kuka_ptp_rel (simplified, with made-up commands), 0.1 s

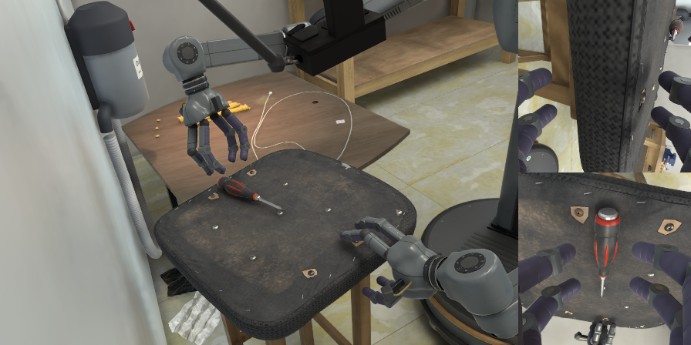R joints 41 48 -11 54 -116 102 -23, 676 -491 287, 5 36 -93, -99 -11 -9, 58, tips 22 -39 176, 22 38 176, -22 38 176, -22 -38 176. L joints 39 15 -52 49 -70 66 -100, 648 -112 165, -11 -89 -44, -5 -44 90, 112, tips 22 66 176, 22 -65 176, -22 -65 176, -22 65 176. Torso joints 526. Camera 1243 319 873, -53 -65 -54, -71 69 -14

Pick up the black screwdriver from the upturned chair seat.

R: PTP_REL {A1 1.37, A2 -0.56, A3 -0.59, A4 -1.88, A5 -0.53, A6 0.65, A7 0.63}
R: GRIP(58.7)
L: PTP_REL {A1 -0.03, A2 0.05, A3 0.00, A4 0.11, A5 -0.02, A6 -0.03, A7 0.04}
L: GRIP(112.2)
